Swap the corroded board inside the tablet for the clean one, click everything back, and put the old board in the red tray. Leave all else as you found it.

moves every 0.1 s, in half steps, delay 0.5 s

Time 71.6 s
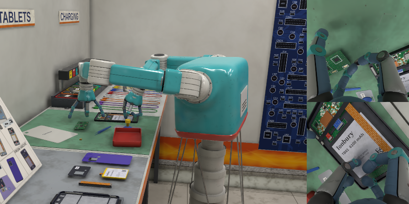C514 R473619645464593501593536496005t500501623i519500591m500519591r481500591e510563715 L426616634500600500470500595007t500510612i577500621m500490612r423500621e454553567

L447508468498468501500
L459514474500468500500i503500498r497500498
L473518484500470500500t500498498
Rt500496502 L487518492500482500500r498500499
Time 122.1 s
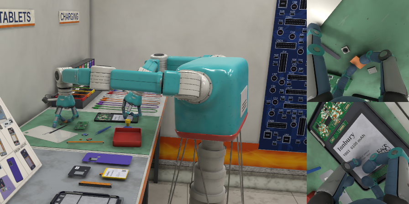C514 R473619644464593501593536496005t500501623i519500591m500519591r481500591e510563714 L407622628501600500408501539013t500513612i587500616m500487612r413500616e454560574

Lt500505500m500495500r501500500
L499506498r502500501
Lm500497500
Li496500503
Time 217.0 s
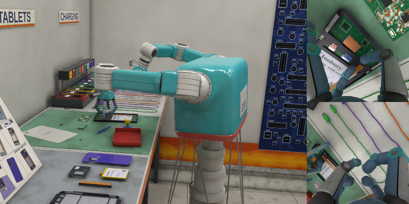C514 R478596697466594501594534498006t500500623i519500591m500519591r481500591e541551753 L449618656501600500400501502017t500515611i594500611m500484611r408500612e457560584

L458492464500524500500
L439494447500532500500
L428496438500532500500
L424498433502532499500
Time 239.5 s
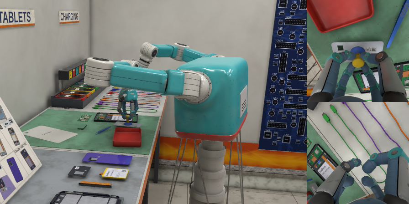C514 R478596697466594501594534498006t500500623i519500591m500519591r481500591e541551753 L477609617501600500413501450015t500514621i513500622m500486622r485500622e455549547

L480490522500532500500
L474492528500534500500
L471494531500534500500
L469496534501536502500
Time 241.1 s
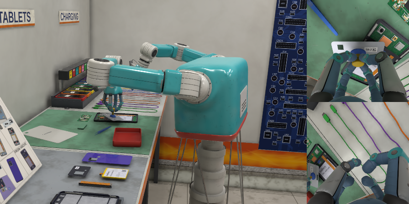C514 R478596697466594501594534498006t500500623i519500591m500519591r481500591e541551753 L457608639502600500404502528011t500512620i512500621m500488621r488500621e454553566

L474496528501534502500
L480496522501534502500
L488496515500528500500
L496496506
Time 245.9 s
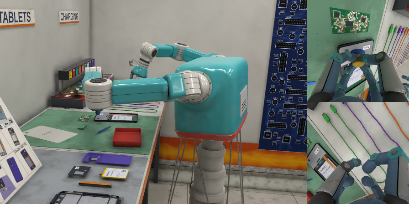C514 R478596697466594501594534498006t500500623i519500591m500519591r481500591e541551753 L437607638500584554425464556011t500513620i512500620m500488620r488500621e456565538

L436498418475490496500
L434498419476488498500
L435500421476488498500
L437500422473490496500
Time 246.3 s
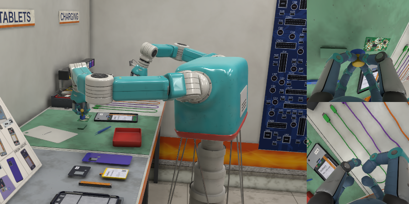C514 R478596697466594501594534498006t500500623i519500591m500519591r481500591e541551753 L422608620498593537420477555011t500513620i512500620m500488620r488500621e457560535

L451498437473490496500
L466498457478490497500
L482498479487494498500m500539458
L495498493494498500500
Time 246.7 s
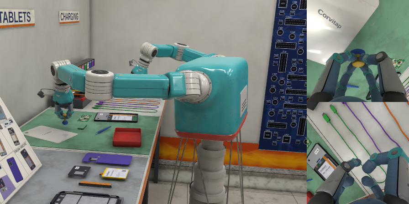C514 R478596697466594501594534498006t500500623i519500591m500519591r481500591e541551753 L407608601499598519415489551011t500513620i512500620m500488620r488500621e457558536

hold
L502496499
L502498499
L499512498
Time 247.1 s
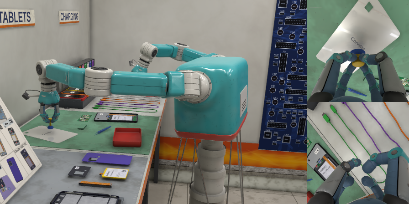C514 R478596697466594501594534498006t500500623i519500591m500519591r481500591e541551753 L398609591501600504411499546011t500513620i512500620m500488620r488500621e455556543

L499526496
L501526497
L502520499
L502516499
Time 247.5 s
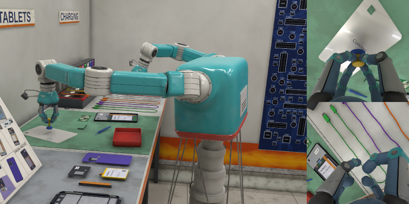C514 R478596697466594501594534498006t500500623i519500591m500519591r481500591e541551753 L398609591500600502411499546011t500513620i512500620m500488620r488500621e455556543

L502510499
L502500499497500499500
L502486499
L502472499
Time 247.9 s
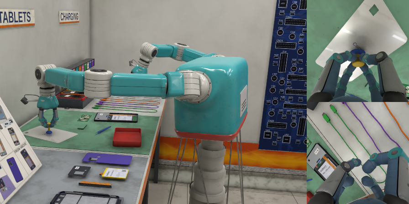C514 R478596697466594501594534498006t500500623i519500591m500519591r481500591e541551753 L398614591500600503411499546011t500513620i512500620m500488620r488500621e455559543

L502466499t500473478i461499459m500540457r540499458
L502478499
L499490498
hold
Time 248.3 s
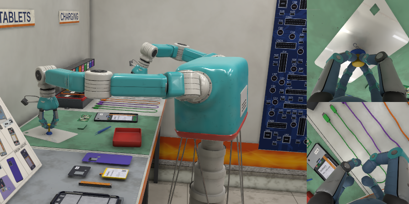C514 R478596697466594501594534498006t500500623i519500591m500519591r481500591e541551753 L398614591501600502411500546011t500513620i512500620m500488620r488500621e455559544

hold
L532490519502488499500
L560486539503476501500
L578488549501474502500
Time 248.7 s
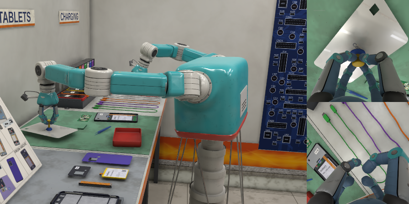C514 R478596697466594501594534498006t500500623i519500591m500519591r481500591e541551753 L398610590501600502411500546011t500513620i512500620m500488620r488500621e455557544

L588494552500474500500e504488486
L591496555499472498500
L590496558502472499500
L590496558502472499500
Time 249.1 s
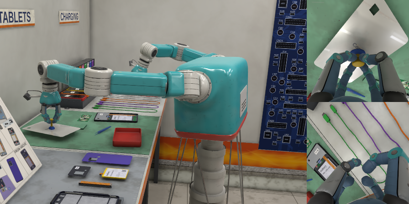C514 R478596697466594501594534498006t500500623i519500591m500519591r481500591e541551753 L404609595500600503408499538011t500513620i512500620m500488620r488500621e456556541

L591496555502472499500
L592496557500478500500
L590494558500484500500
L590492558
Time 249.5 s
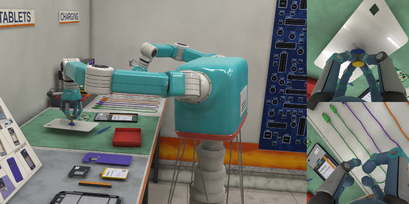C514 R478596697466594501594534498006t500500623i519500591m500519591r481500591e541551753 L424608606500600503402499519011t500513620i512500620m500488620r488500621e456554539

L589492556502496499500i461499459m500540456r540499458
L578494547
L561494536
L534496520
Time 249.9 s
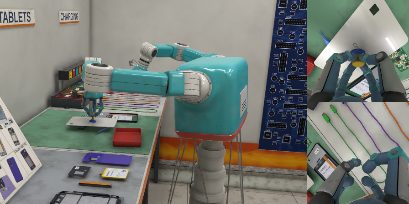C514 R478596697466594501594534498006t500500623i519500591m500519591r481500591e541551753 L444608619499600503400499503011t500513620i512500620m500488620r488500621e455553545

hold
hold
L500496500
hold
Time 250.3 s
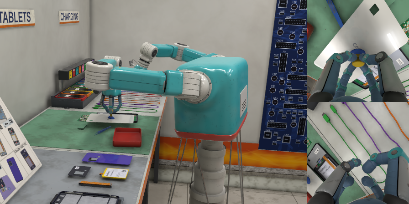C514 R478596697466594501594534498006t500500623i519500591m500519591r481500591e541551753 L461607629499600503400499501011t500513620i512500620m500488620r488500621e454553554

hold
L502498523
L501498546
L502498554e501494559
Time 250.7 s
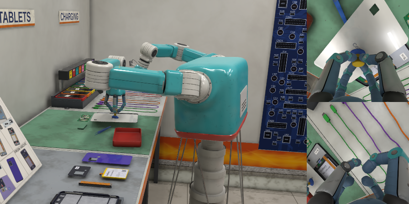C514 R478596697466594501594534498006t500500623i519500591m500519591r481500591e541551753 L462607630499600503400499501011t500513620i512500620m500488620r488500621e454553555

L502500554
L501500565500500500500
L501502571
L501508552
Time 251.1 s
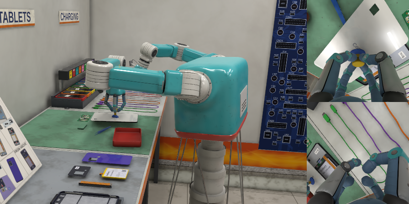C514 R478596697466594501594534498006t500500623i519500591m500519591r481500591e541551753 L462607635499600503400499501011t500513620i512500620m500488620r488500621e453553560

L500514525
L501514508t500473479i461499460m500540455r540499459
L501512502i461499460r540499459
L502510499i461499460r540499459
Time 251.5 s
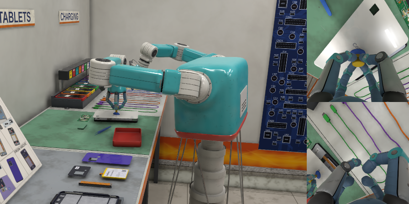C514 R478596697466594501594534498006t500500623i519500591m500519591r481500591e541551753 L462608649500600503400500501011t500513620i512500620m500488620r488500621e455553575

L502508499i461499460r540499459
L502506499i461499459r540499458
L502506499501500502500i461499459r540499459
L503506497510500511500i461499460r540499459
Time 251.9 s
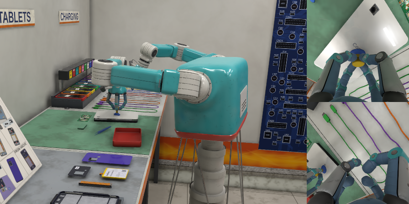C514 R478596697466594501594534498006t500500623i519500591m500519591r481500591e541551753 L462611653499600503400499501011t500513620i512500620m500488620r488500621e455555578

L505506496520500521500i461499460r540499459
L506506494526498525500i461499460r540499459
L506506494526498525500i461499460r540499459
L506506494526500525500i461499460r540499458
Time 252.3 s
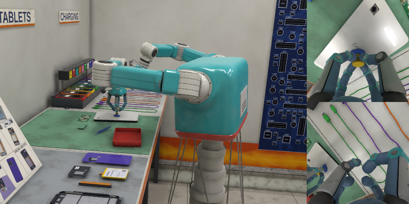C514 R478596697466594501594534498006t500500623i519500591m500519591r481500591e541551753 L462612653499600503400499501011t500513620i512500620m500488620r488500621e455556578

L506506494526500527500i461499461r540499458
L507506491526500527500t500472478i461499462m500539457r540499458
L509508490526500527500i461499462r540499457
L509508490527500529500t500472477i462499462r541499456
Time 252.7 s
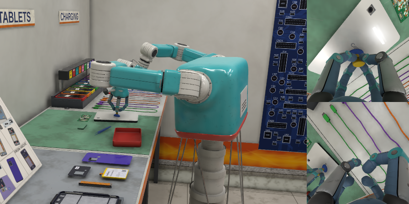C514 R478596697466594501594534498006t500500623i519500591m500519591r481500591e541551753 L463612652482596520402482498011t500513621i511500620m500489620r487500622e454555571

L509508490527500529500i462499463m500538459r541499456
L507510491526500527500i462499463r541499456
L507512491525498523500e502538487
L504522494516498516500i462499463r541499455e500530494
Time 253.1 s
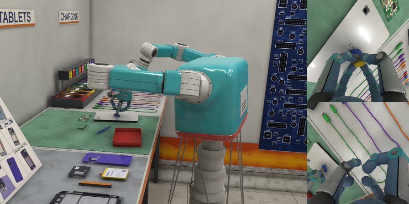C514 R478596697466594501594534498006t500500623i519500591m500519591r481500591e541551753 L464612651465586538407464493011t500513621i511500619m500489619r487500622e453557564

L502530499i462499463r541499455
L498530501500500500500t500471476i462500462m500538463r541500456
L496526501
L496512499
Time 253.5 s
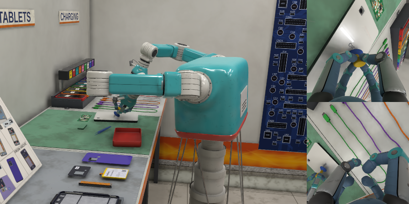C514 R478596697466594501594534498006t500500623i519500591m500519591r481500591e541551753 L466612649450568553415449485011t500513621i511500619m500489619r487500622e453563560

L496496499494500494500
L494474502487500486500
L495456504481500481500t500472476i461500460m500539460
L501462502487500487500
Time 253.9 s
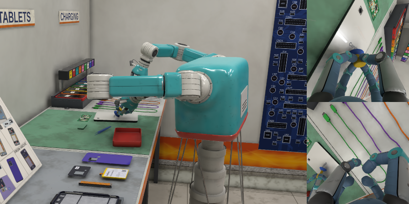C514 R478596696466594501594534498006t500500623i519500591m500519591r481500591e541551753 L466612649447564556417446482011t500513620i511500619m500489619r486500622e453565560

L504484499496500495500
hold
hold
L502508499510500511500e499510496
